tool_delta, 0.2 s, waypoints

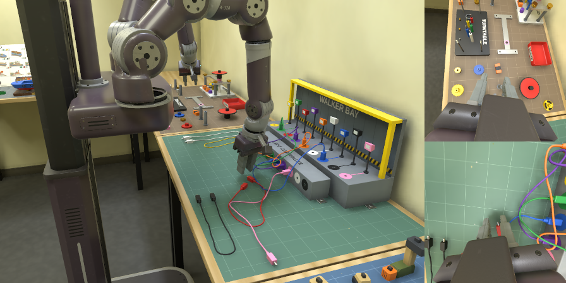R 102 492 975, -14 97 21, 83 0 55, 24. L -104 344 1575, -1 78 62, 100 -3 6, 36. Base. Camera 531, 0 38 92, 100 1 0

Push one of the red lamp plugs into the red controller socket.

R498500510500500500500 L500500500
